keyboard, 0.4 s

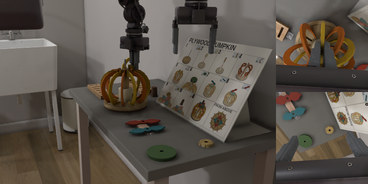R 162 124 885, -1 100 0, 100 1 7, 95. L -14 239 1194, 0 100 0, 82 0 -58, 5. Base. Camera 1146, 0 28 96, 100 0 0

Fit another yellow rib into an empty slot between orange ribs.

L> a1 f9 x5
